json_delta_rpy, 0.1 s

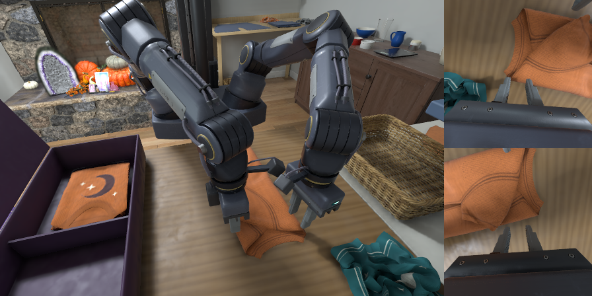R 612 -51 65, 0 6 -100, 100 -7 -1, 30. L 635 99 55, 0 -6 -100, -98 -20 1, 30. Base. Camera 888 -129 485, -77 17 -61, 23 97 -3

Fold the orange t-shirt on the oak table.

{"right": {"position": {"x": 8.0, "y": 5.2, "z": -6.2}, "rotation": {"roll": 0.0, "pitch": -0.4, "yaw": 2.0}}, "left": {"position": {"x": 1.5, "y": 0.9, "z": -4.1}, "rotation": {"roll": -0.2, "pitch": 0.0, "yaw": -2.0}}}
